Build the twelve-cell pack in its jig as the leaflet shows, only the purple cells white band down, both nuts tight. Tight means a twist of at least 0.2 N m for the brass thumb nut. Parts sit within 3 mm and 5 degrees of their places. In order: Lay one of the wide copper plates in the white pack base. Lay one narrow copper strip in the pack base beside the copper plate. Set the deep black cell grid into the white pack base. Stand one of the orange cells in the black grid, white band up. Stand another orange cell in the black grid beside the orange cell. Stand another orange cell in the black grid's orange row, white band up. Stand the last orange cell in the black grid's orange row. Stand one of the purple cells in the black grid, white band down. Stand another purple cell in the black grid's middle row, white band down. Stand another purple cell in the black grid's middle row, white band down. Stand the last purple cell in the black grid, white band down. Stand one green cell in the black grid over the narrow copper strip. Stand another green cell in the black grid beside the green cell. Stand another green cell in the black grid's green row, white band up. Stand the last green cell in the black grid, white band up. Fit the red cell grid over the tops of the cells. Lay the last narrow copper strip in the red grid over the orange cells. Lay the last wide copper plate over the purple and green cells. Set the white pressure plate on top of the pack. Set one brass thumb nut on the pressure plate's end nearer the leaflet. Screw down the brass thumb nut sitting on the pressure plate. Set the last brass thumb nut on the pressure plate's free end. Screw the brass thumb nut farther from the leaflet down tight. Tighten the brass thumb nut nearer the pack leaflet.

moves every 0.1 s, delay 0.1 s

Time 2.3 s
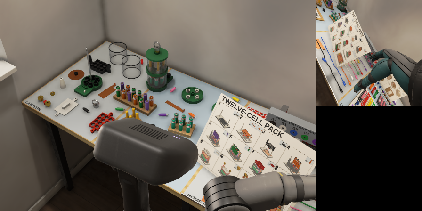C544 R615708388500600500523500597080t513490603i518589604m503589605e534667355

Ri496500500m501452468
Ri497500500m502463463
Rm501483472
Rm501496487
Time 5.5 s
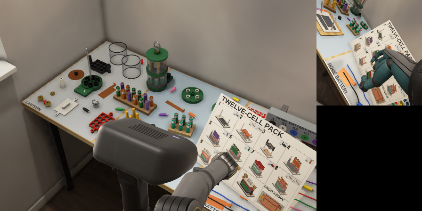C544 R550754434500600500528500596030t513510591i513569591m505537562e509673348

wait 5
R501500501
R502500501
hold
hold
R501500501
hold
hold
B499501499
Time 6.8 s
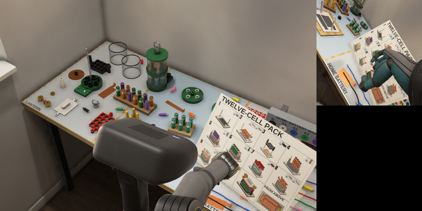C544 R550754434500600500528500596030t513510591i513569591m505537562e509673348

B495509494
B488523486
B482537478
B477546473
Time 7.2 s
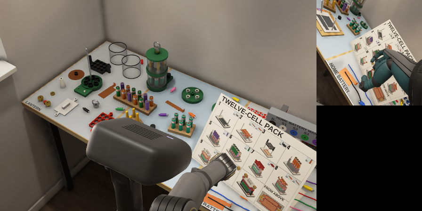C544 R547755432500600500531501595030t513510591i513569591m505537562e505673348

B476548471
B479544473
B484533480
B491517489
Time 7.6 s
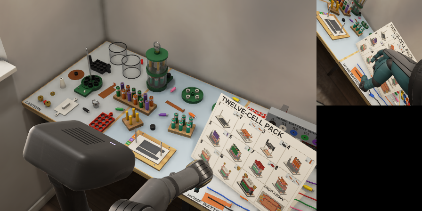C544 R531754426500600500539500592030t513510591i513569591m505537562e482673345

hold
hold
hold
hold
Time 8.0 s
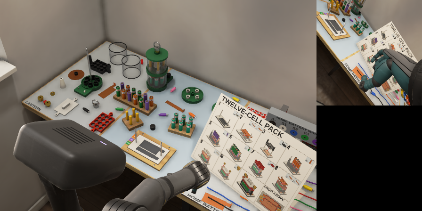C544 R532754425500600500539500592030t513510591i513569591m505537562e481672345

hold
hold
hold
Re507497496
Re517494491
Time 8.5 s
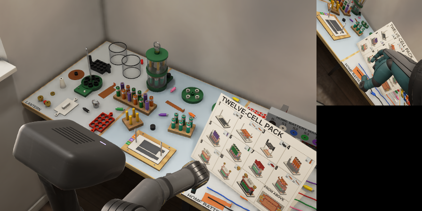C544 R531754425500600500539500592030t513510591i513569591m505537562e481673345

Re524492488
Re527492487
Re527493488
Re525495489
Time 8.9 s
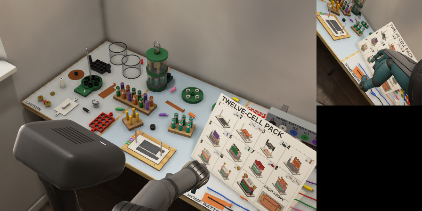C544 R531754425500600500539500592030t513510591i513569591m505537562e487671342

Re524496490
R502501501e523496493
R511509506500501500500e525495507
R521519511500502500500
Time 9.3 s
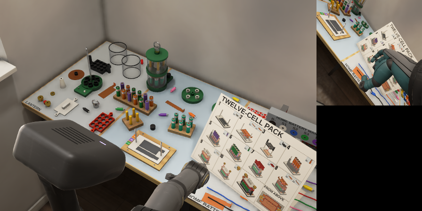C544 R531754425500600500539500592030t513510591i513569591m505537562e495669339

R534530518500504500500
R541538522500505500500
R544544523500506500500
R540549521500506500500
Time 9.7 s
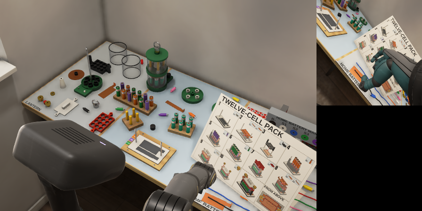C544 R539762430500600499542501591030t513510591i513569591m505537562e505667349

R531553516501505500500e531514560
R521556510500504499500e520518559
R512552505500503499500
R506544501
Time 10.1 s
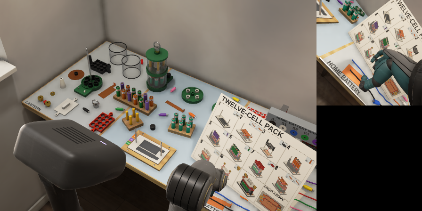C544 R550780436499600499548501588030t513510591i513569591m505537562e517672372

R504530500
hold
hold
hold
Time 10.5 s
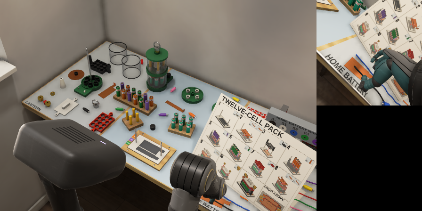C544 R551789436500600499549501587030t513510591i513569591m505537562e518676378

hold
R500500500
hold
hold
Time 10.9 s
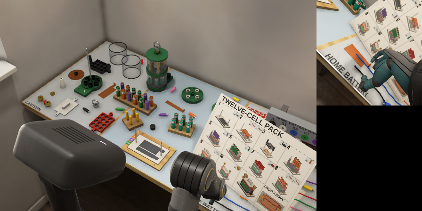C544 R551790436500600500549501587030t513510591i513569591m505537562e518676379

hold
R495500517500502500500
R490500534500505500500
R485500550500509500500
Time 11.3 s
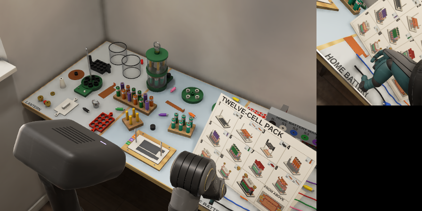C544 R551790438500600499550501587030t513510591i513569591m505537562e517677381

R482499556501510500500
R483499553501510500500
R485499545501507499500
R490499530501505499500
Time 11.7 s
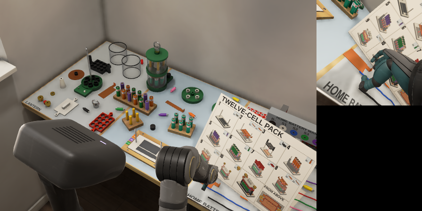C544 R546790452499600499557501582030t513510591i513569591m505537562e508681389

hold
hold
R501500502500500500500
hold
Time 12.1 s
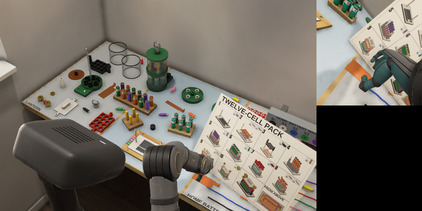C544 R544790460500600500561500579030t513510591i513569591m505537562e501685393

R501500500
hold
hold
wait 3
R500513500
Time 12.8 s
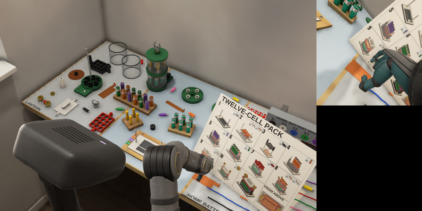C544 R544790460500600500561500580030t513510591i513569591m505537562e502685393

R499526500
R499533500
R500530500
R500519500
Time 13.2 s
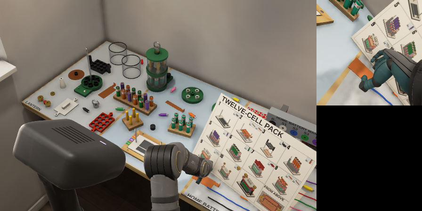C544 R543796460500600500561500579030t513510591i513569591m505537562e502688396

R500510500
hold
hold
hold
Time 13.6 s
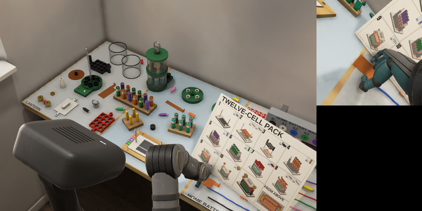C544 R543800460500600500561500579030t513510591i513569591m505537562e503691399

Rt500505500i500495500
hold
R501500499t501505500
R501500499t501504500i501495500
Rt501503500i501495500
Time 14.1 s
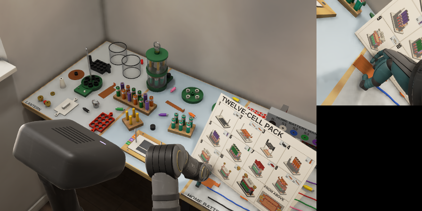C544 R543800460500600500561500579024t513514591i513564591m505537562e503691399

hold
R500501500t500500499i500498500
Rt500502499i500497499m500500498
Rm500500497
Rt500504499i500496499
Rm500500497
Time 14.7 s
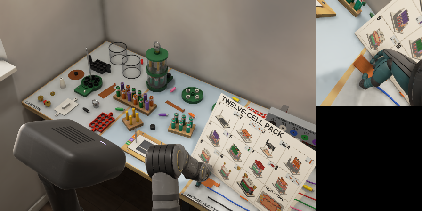C544 R543800460500600500561500579022t513515590i514563591m505537561e503691399

hold
Ri501495499
hold
R501498500
R501483500
R500465501
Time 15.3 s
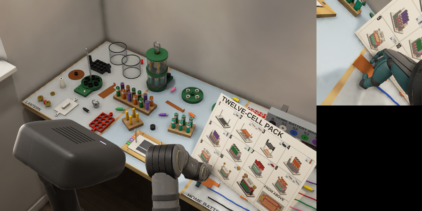C544 R543800460500600500561500579022t514515590i514563591m505537558e503691399

R497445503
R491436507t500505499i500494498m500500498
R479438516500499500500t500505499i500495499
R468447524t500500501i500500501m500500505
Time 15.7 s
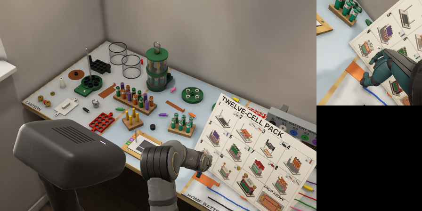C544 R541782462500600500560500580014t513520589i515556590m505537556e498682389

R471465522t501502501i500497502
R482481514500499500500t501502501i500497502
R493493506t501504501
Rt501504500i501495500
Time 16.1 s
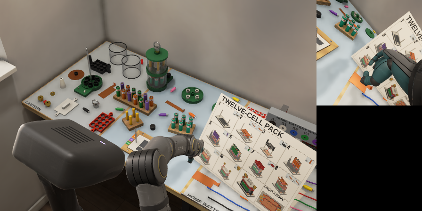C544 R534773467500600500560500580011t514522590i515554592m505537562e492682387

Rt500504500i500495500
Ri501495500
Rt500503500i501495500
Rt500503500i501495500
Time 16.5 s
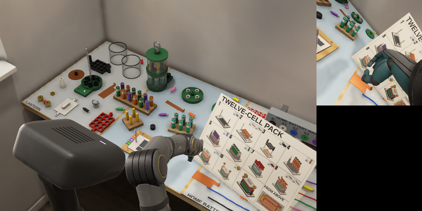C544 R533773468500600500559500580004t515526591i515549592m505537562e492682387

Rt500503500i500495500
Rt500504500i500496500
Rt500504500i500497499
R506499496t500497500i499509500
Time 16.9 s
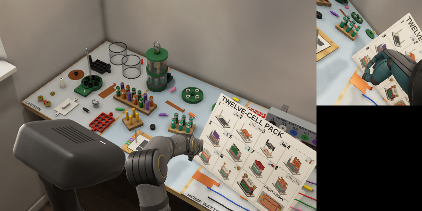C544 R533773468500600500559500580000t515530591i516543592m505537562e492682387

R516499490t499490500i498515500
R525505484t499485500i498520500
R529518481500501500500t498484501i498519500
R526532483
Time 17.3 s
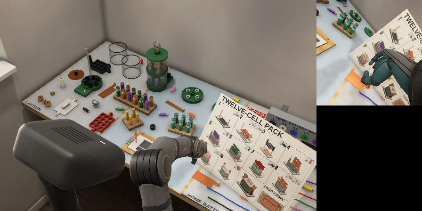C544 R538774465500600500559500580016t514520591i514559592m505537562e494680386

R519541488t499493500
R511542493i500502499
R505538496t500498499
R502529498
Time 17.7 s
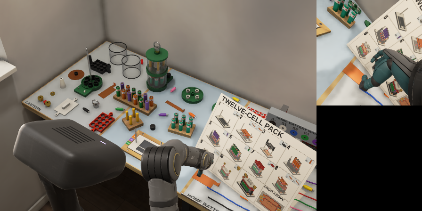C544 R544786461501600500560500580029t513511591i513569592m505537562e501683390

R501518499
hold
hold
R500500500
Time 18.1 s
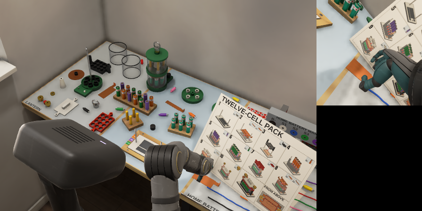C544 R544792461500600500560500580030t513510591i513569591m505537562e502686394

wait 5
R501511500500501501500
R501521500499501502500
R501527500
R501524500
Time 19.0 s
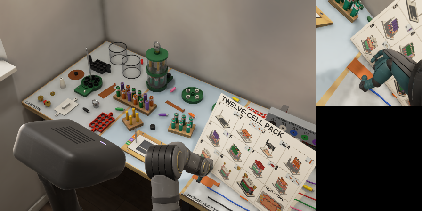C544 R544794461500600500560500580030t513510591i513569591m505537562e503687396

R501516499500500500500
R500509499
hold
hold
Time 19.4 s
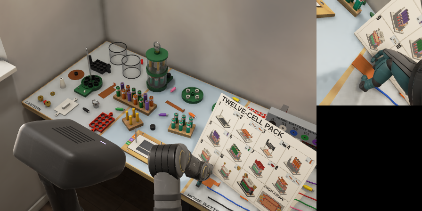C544 R544800461499600499561501579030t513510591i513569591m505537562e505691399

Ri499500501
hold
R501501500t500505500i500495501
Rt501505500
hold
R500501499t501503500i501495500
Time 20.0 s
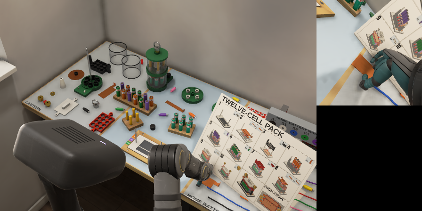C544 R544800461499600500561501579025t513514591i513565591m505537562e504691399

Rt500498500i501495500
Ri501495500
Rt499500500i500499500
Rt500504499i500498499m500500498
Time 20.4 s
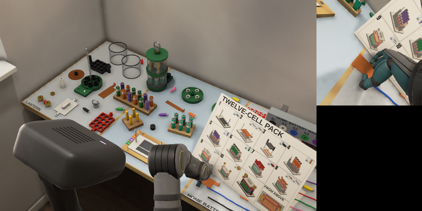C544 R544800461499600500561501579023t513513591i514561591m505537562e504691399

Rm500500497
Rt500505499i500497499
Rm500500497
Rt501504499
hold
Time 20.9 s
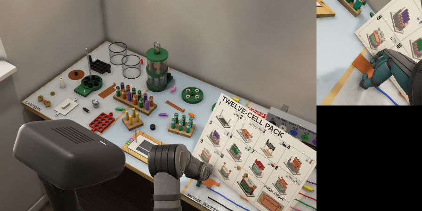C544 R544800461499600499561501580022t513515591i514563591m505537559e504691399

hold
R501498500
R501494500
R501491500
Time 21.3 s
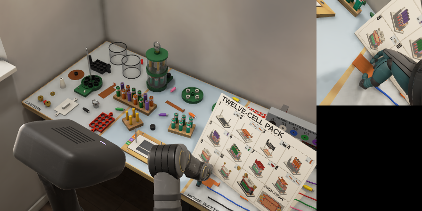C544 R544800461499600499561501580022t514515591i514563591m505537558e504691399

R501488500t500504499i501494499m500500499
R500486500
R500486500t500506499i501493499m500500498
R501488500t500507499i501492498m500500498
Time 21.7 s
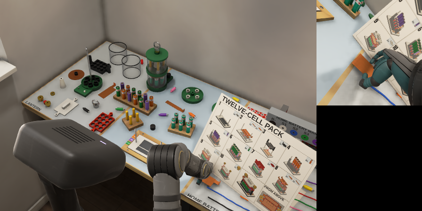C544 R544797461499600499561501580022t514515591i514563592m505537557e504689397

Rt500508498i501491497m500500498
hold
R500499500t500509498i501490497m500501498
hold
hold
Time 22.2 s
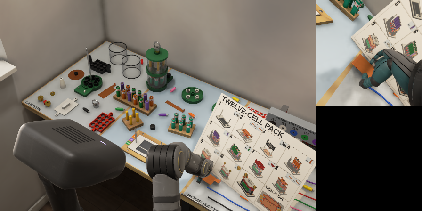C544 R544795461499600499561501579022t514515591i513562592m505538554e503688396

R501483500
R500465501
R494448505
R486442510
R472449521500499500500
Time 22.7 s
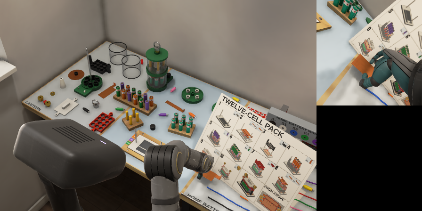C544 R543784461499600500561501580023t514515591i513562592m505538553e500682390

R460461530
R450476538500498500500
R445488542
R442495543500498500500
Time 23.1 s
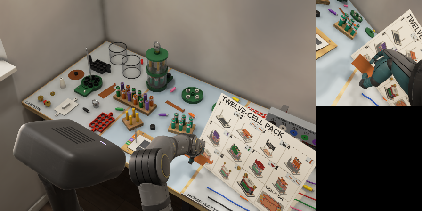C544 R533773469499600499560501580023t514515591i513562592m505538553e492682388

R441498544
R441499544501498500500
R442500544501498499500
R441500543
